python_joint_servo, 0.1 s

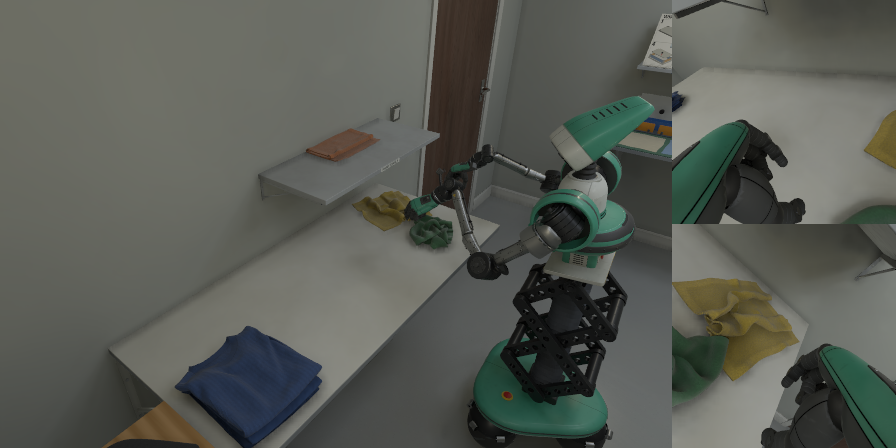R joints 40 43 -25 110 33 -82 32, 564 -242 159, 8 -1 -100, 100 0 8, 32, tips 15 14 124, 15 79 126, 6 44 74, -10 40 66, -22 39 59. L joints 43 13 -33 103 -5 -100 78, 589 108 168, 29 -21 -94, -71 -70 -7, 24, tips 15 -19 125, 15 -74 125, 6 -43 74, -10 -40 66, -21 -39 60. Torso joints 262. Base. Camera -119 1631 1170, 50 -69 -53, -82 -58 -2
right.servo_j([0.695, 0.749, -0.440, 1.915, 0.583, -1.432, 0.552])
right.gripper.move(0.032)
right.move_thumb(0.015, 0.014, 0.124)
right.move_index(0.015, 0.079, 0.126)
right.move_middle(0.006, 0.044, 0.074)
right.move_ring(-0.010, 0.040, 0.066)
right.move_little(-0.022, 0.039, 0.059)
left.servo_j([0.759, 0.219, -0.574, 1.800, -0.086, -1.742, 1.362])
left.gripper.move(0.024)
left.move_thumb(0.015, -0.019, 0.125)
left.move_index(0.015, -0.074, 0.125)
left.move_middle(0.006, -0.043, 0.074)
left.move_ring(-0.010, -0.040, 0.066)
left.move_little(-0.021, -0.039, 0.060)
torso.move(0.262)
base.move(0.000, 0.000, 0.000)

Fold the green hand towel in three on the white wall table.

right.servo_j([0.695, 0.750, -0.439, 1.916, 0.585, -1.433, 0.552])
right.move_index(0.015, 0.079, 0.125)
right.move_little(-0.021, 0.039, 0.060)
left.servo_j([0.813, 0.206, -0.656, 1.703, -0.048, -1.769, 1.345])
left.gripper.move(0.025)
left.move_index(0.015, -0.075, 0.125)
left.move_middle(0.006, -0.044, 0.074)
